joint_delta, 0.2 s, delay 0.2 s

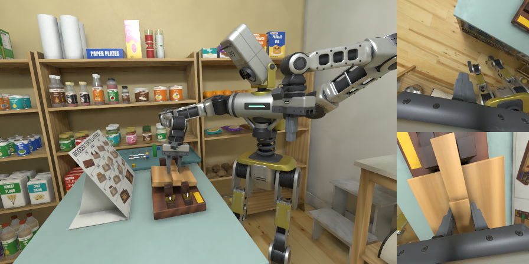R joints 67 60 -72 118 -110 94 6, 406 -264 99, 11 -10 -99, 75 -65 15, 32. L joints 141 45 -125 112 -57 83 26, 380 200 287, 0 0 -100, -48 -88 0, 0. Torso joints 461. Base. Camera 1028 321 439, -80 -57 -20, -57 82 -4

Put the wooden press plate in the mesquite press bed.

R497498518441584494440469 L501502500502499500500500 B500500500
